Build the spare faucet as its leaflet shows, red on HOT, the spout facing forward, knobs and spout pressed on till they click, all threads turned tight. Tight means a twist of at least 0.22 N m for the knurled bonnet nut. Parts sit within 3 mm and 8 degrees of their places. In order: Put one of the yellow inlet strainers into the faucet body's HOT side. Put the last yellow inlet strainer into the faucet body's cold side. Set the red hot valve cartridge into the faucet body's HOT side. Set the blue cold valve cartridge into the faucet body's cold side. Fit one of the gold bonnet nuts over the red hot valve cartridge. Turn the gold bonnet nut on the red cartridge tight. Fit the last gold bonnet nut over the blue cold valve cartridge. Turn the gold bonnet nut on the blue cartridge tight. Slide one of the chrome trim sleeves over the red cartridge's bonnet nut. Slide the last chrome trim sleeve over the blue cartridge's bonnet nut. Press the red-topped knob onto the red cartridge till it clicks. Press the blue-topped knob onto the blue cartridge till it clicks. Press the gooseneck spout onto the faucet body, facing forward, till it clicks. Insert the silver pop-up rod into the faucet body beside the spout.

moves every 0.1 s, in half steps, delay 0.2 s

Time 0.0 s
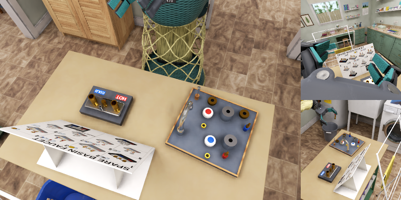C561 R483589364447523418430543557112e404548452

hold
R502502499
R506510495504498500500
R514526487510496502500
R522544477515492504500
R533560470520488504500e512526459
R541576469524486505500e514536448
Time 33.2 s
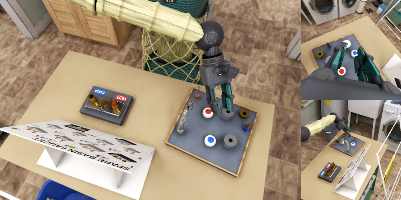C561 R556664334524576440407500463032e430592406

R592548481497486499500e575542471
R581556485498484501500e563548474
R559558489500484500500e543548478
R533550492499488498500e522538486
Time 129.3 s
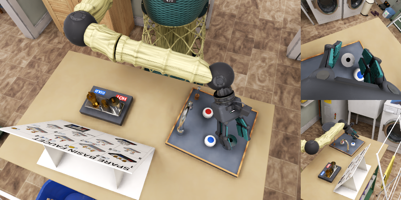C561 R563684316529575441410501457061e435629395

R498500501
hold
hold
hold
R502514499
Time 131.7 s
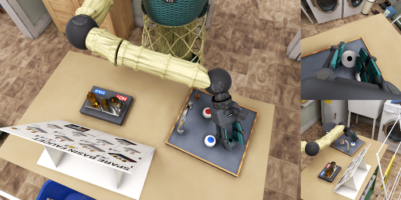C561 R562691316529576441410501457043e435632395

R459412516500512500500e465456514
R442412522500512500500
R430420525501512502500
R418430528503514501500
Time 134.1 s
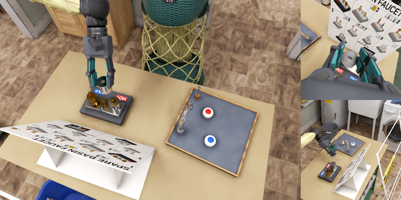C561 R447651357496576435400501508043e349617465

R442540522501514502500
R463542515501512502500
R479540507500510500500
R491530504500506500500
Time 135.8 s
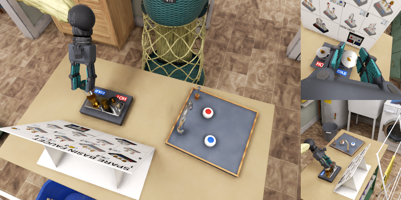C561 R430666363486576436402500521043e344624475

R500514500e499516498
R500522500e501512497
R502530499e501508497
R503534501e501510497
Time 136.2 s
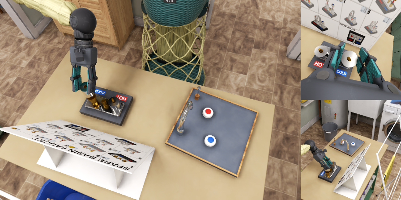C561 R430670363486576436402500521043e344626475

R501534502e501516497
R501534502
R502536499
R502536499
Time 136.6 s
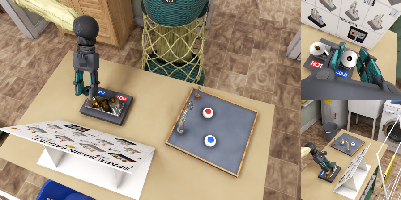C561 R430678363486576436402500521043e343629475

R501532502
R501518502
hold
hold
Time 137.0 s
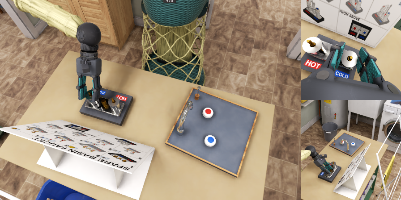C561 R430684363486576436402500521043e343631474

R502500499500500500512
hold
hold
hold
hold
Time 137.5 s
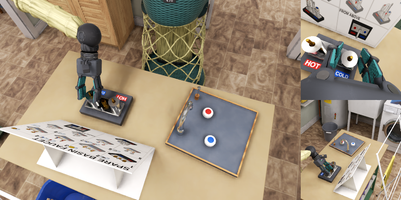C561 R430685363486576436402500521055e343631474

hold
R502470499
R504440500
R515418500
R528406498502502499500e512464479
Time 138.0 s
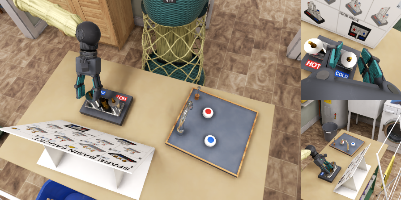C561 R430678363486576436402500521055e344629475

R545404493
R559412489
R572418490500502500500
R581428490
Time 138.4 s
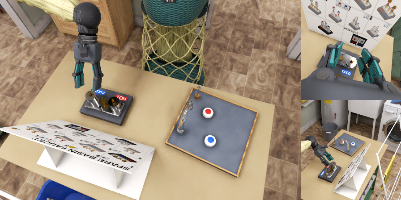C561 R439658362486576437402501522055e348619467

R588440487501502502500e555456423
R596450485e562462417
R601462485500502500500
R604470486
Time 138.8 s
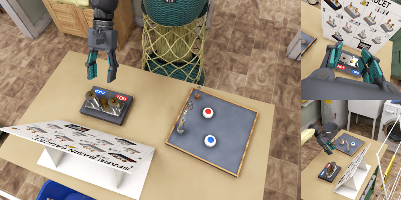C561 R458644359485577437403500523055e360609451

R605480486500502500500
R607488485
R609496484e585480427
R608504487499500498500e585490431
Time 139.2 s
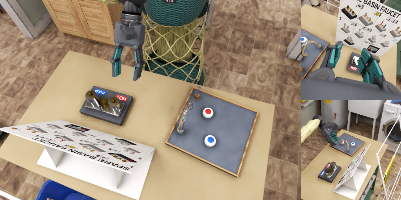C561 R481640356484577438403500525055e377600434

R605514486499502498500e587492435
R604520486e590494437
R604530486500500500500e590500442
R600536488e590508446
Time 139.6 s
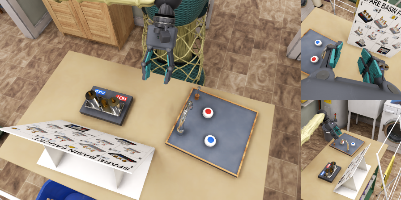C561 R505642353483577438403500526055e397598418

R595546488500500500500
R591556488499502498500
R585566488
R577574490500500500500
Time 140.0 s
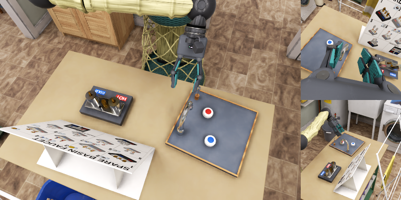C561 R526652350482577439404500527055e417601407

R567584492502500499500
R556588492e557552470
R544592496e543560474
R534592498499500498500e537554479
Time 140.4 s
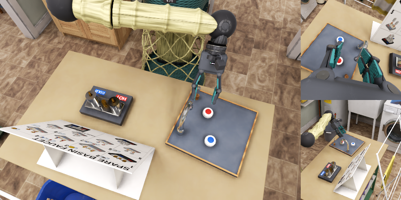C561 R541670347482578440404500528055e433610399

R521580497e527544486
R511560500500500500500
R503530501
hold
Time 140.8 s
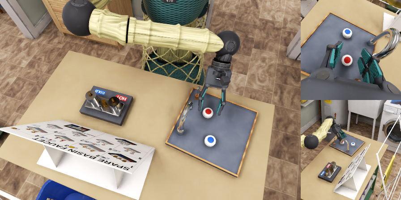C561 R546688347482578440404500529055e439620396

R501500502
hold
R500500500
hold
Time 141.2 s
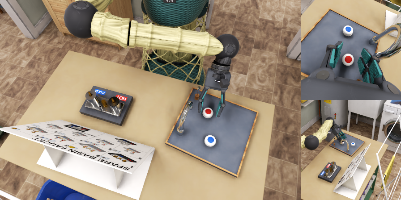C561 R547689347482578439404500528055e439620396

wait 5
R498500501
hold
R500500500
hold
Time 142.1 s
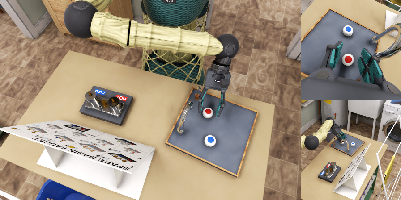C561 R546689347482578440404500528055e439620396

hold
R499516498
R499532498
R501536497
R502532499500500500493
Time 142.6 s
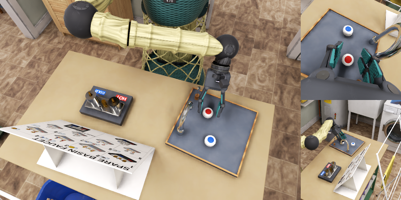C561 R546691347482578440404500528055e439622395

R501518502
R498506501
hold
hold
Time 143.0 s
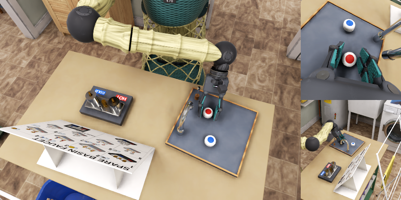C561 R546697347482578440404500528048e440624395

R502500499500500500480
hold
hold
hold
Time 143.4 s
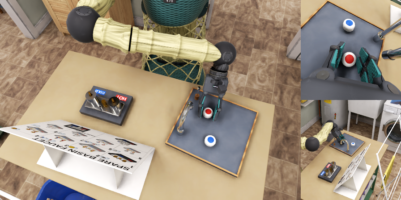C561 R546697346482578440404500528039e440624395

hold
hold
R498472501
R494442501
R488416503500498500500
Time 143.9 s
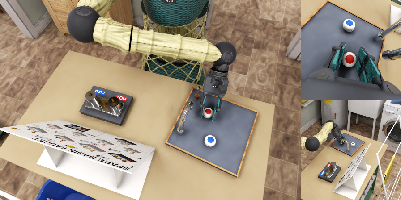C561 R546697347482578440404500528038e439623395

R482402504500496500500
R470396502500496500500e459446521
R460398503500496500500e452452524
R447404504500496500500e441454529
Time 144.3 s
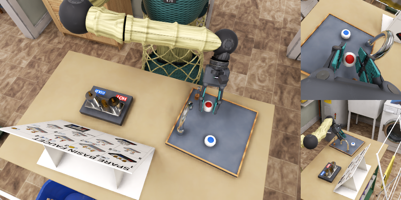C561 R543677347483577439404500526038e433612399

R439406506500496500500e434454534
R430416505500496500500e428460539
R422424507500496500500e420470542
R411436507500496500500
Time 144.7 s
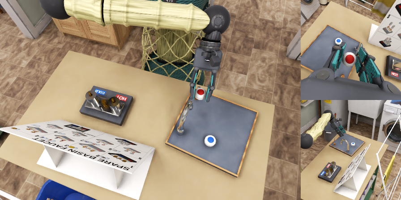C561 R531656348486577438403501523038e418602406

R405444508500496500500
R399458508501496502500
R394468508501494502500
R392482509500494500500e403516563
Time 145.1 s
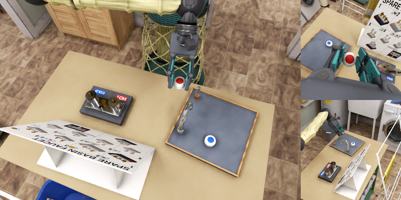C561 R511643350488577438402501519038e398598418

R390494510500496500500e406528564
R392510509500496500500
R395522510501494502500
R399536508501494502500
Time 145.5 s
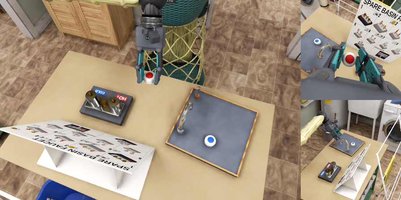C561 R487640352491577437401501515038e377603433

R403550509502496499500e426550569
R417564506502496499500e439556558
R432572504501494502500
R453572503499494503500
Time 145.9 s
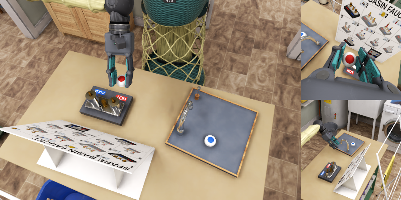C561 R465649354494578437401501511038e361613448

R471568504500496500500
R484560503500498500500
R492548501500498500500
R496532502
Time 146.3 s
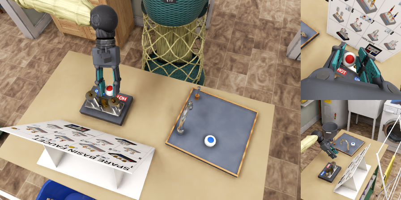C561 R455664354496578437400500507038e355621455

R501520502
R502510499
hold
hold
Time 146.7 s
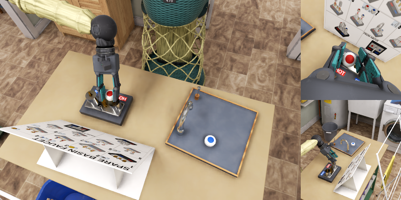C561 R454671355496577437400500507038e354623455

hold
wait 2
R501506502
R501512502e499516498
R500514500e499516498
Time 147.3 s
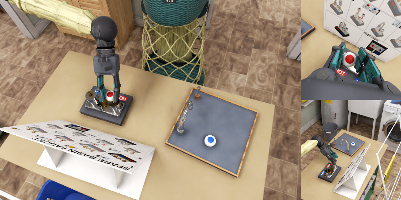C561 R454672354496578437400500507038e354623455

R502514499e501506497
R503508501
hold
hold
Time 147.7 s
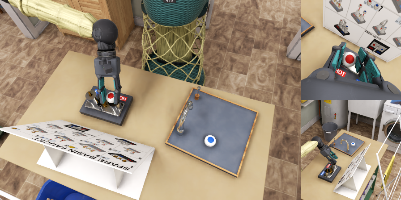C561 R454674354496578437400500507038e354625454

hold
R500508500
R500518500
R501522497
R500520496
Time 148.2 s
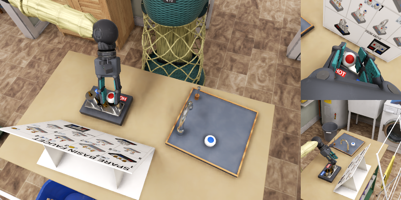C561 R454676354496578437400500507038e354626454

R500520496
R501526493
R501528493
hold
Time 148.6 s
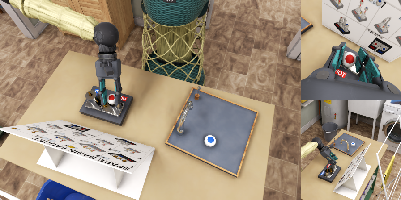C561 R454677354496577437400500507038e354627454

hold
hold
hold
R500512496
R500500500
